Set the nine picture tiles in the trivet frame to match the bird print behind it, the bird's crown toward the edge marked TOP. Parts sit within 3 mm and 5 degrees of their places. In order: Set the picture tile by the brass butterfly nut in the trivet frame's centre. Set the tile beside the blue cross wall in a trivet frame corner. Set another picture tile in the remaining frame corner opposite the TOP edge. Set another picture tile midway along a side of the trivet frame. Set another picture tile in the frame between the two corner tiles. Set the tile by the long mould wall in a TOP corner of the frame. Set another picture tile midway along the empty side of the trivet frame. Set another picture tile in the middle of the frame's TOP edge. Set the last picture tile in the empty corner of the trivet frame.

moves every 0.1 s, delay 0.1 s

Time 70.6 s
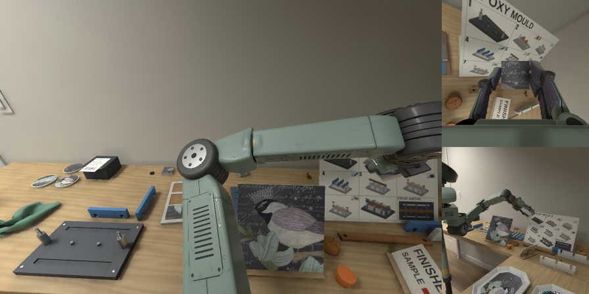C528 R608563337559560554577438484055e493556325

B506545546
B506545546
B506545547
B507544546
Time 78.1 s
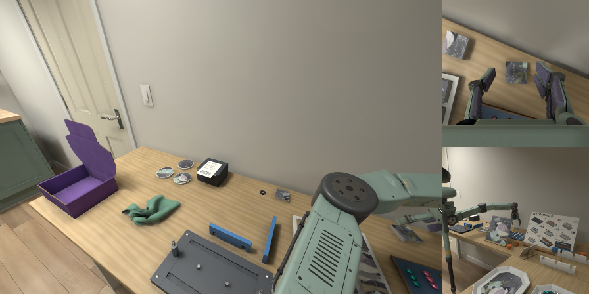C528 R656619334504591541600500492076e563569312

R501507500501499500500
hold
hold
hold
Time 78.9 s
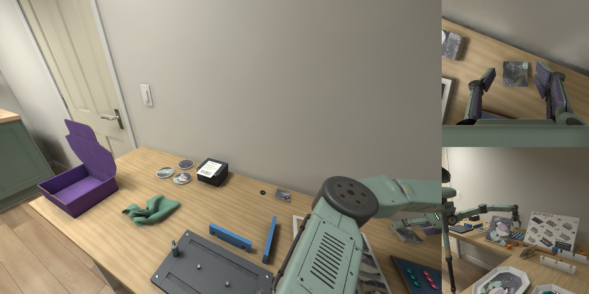C528 R657624334504591542599500489076e564572312

R500509500
R500507500500500500470
R500504500
R500502500
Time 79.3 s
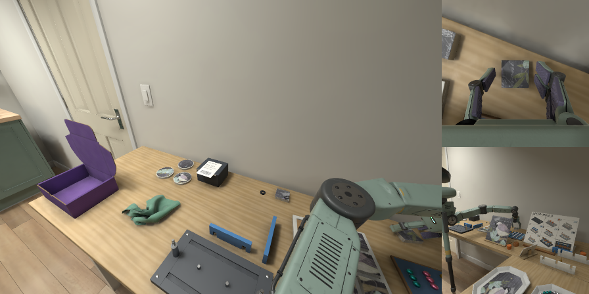C528 R657628334504591542599500489075e564574312

hold
hold
hold
hold
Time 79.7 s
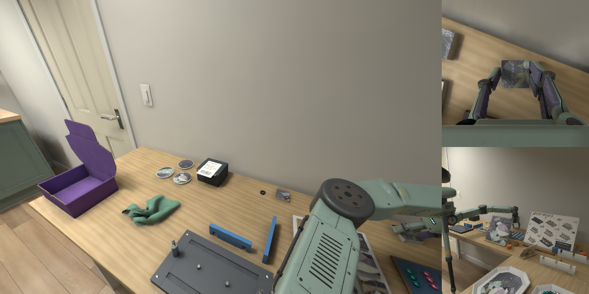C528 R657628334504591542599500489055e564574312

hold
hold
R500494500
R500487500500501500500
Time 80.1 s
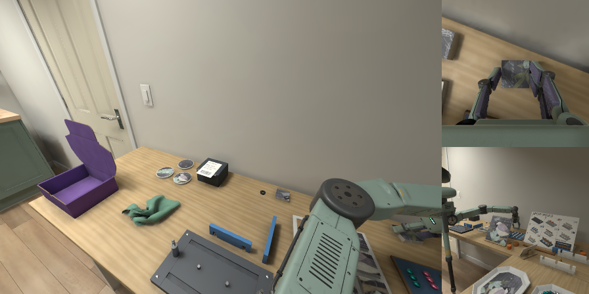C528 R657628334504591542599500489055e563574312

R499477500499503499500
R496470500499506497500
R488464499500512492500
R480463498502518486500e442488533
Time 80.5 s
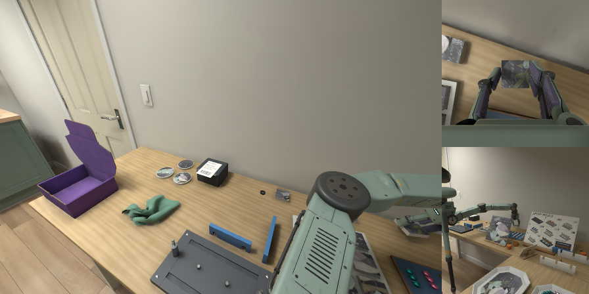C528 R656618334510591541598497483055e561570313

R470469497506521482500
R463477495510521480500
R457485493515522481500
R453491492519523485500
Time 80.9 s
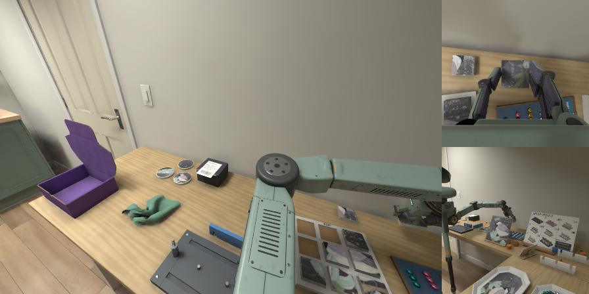C528 R643606332545578543585476453055e532566327

R450496491522522493500
R448499490524520502500
R449501490524519511500
R449501491523518517500
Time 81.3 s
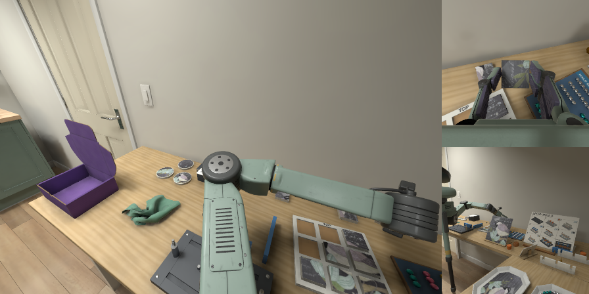C528 R622604329564560548565491424055e500567331

R449501492520517521500e458480485
R451500493516517524500e462485485
R457499496507517527500e471494489
R462498497496516529500e481494491
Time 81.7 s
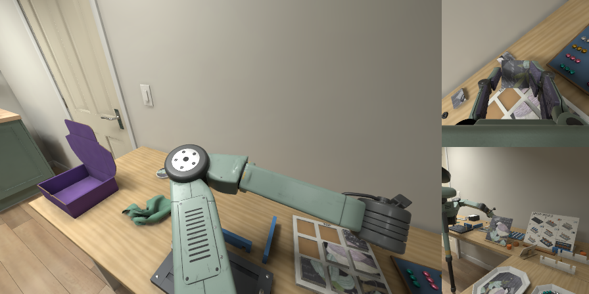C528 R601604326558565549540529413055e482559325

R463499497488518529500e483499494
R462500497484521525500
R458505497481525518500
R455510497479526510500
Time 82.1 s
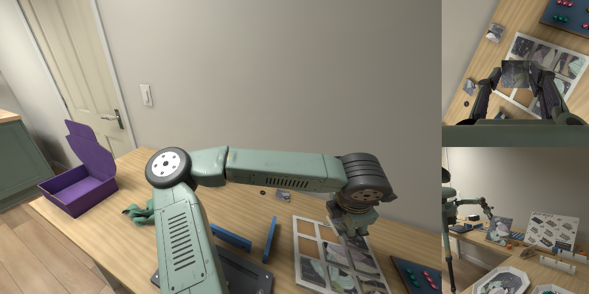C528 R585604325539589522503523403055e473559323

R459518497482523502500
R467525498487519497500
R479529498492514496500
R490528499496509498500
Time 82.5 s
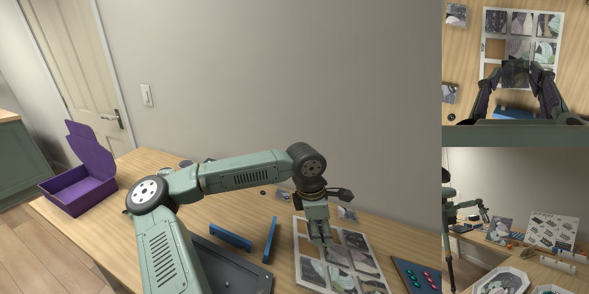C528 R569612324539591490472502404055e460577320

R497521500499504499500
R499513500
R499506500500500500500
R500503500
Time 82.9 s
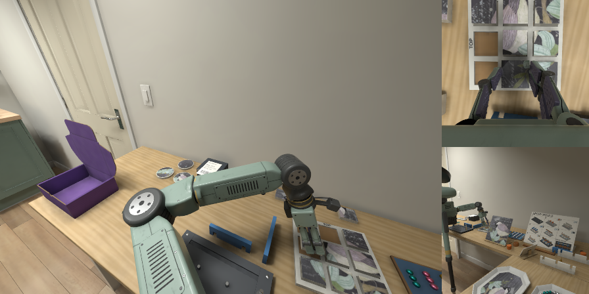C528 R568620323540591486467500406055e456586319

hold
hold
hold
R501504501
R501508501
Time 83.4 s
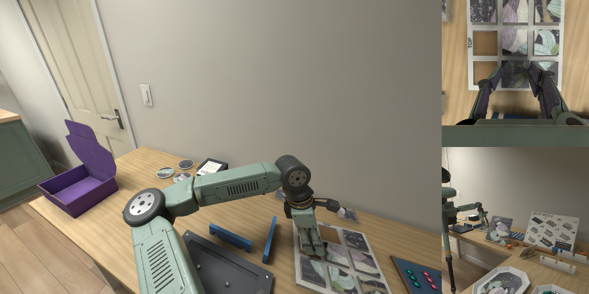C528 R568621324540591486467500406055e456586319

R501510501
R500508500
R500507500
R500506500
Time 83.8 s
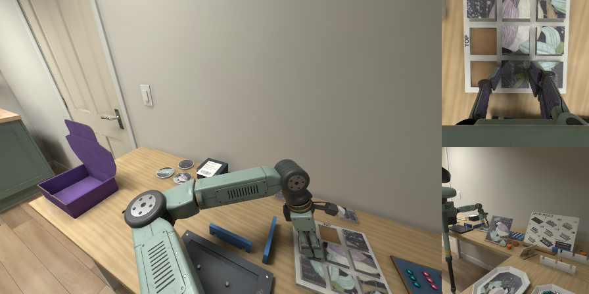C528 R568624324540591486467500406055e456588319

R500505500
R499504500
hold
hold
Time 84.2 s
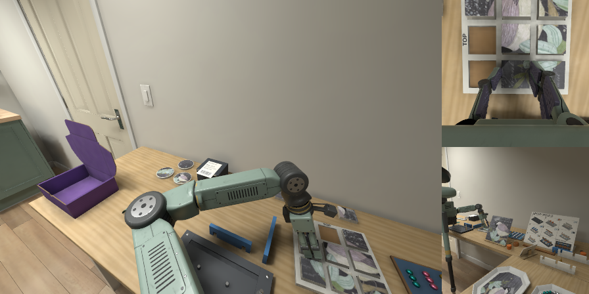C528 R568626324540591486467500406055e456589319

R500503500500500500510
R500503500500500500506
R500502501
R500500501
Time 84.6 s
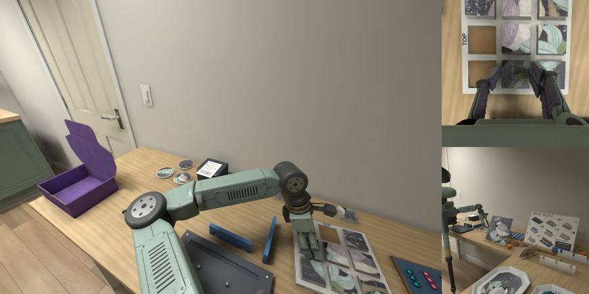C528 R568626324540590485467499406061e456589319

R500495501
R500488500501501500515
R501478500
R503470502503500501500
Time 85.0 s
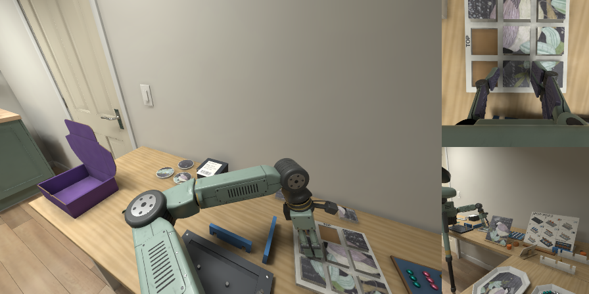C528 R568623324540591486466500406063e457588319

R511462508509499502500
R521460513516498502500
R532469519523496499500
R540479523528496495500
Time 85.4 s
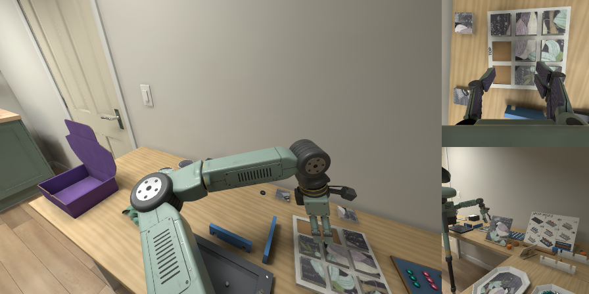C528 R574607328538592501468514406076e462576321

R545490526527497491500
R550496529522499488500
R553501531509501491500
R556505533497503496500e549515520
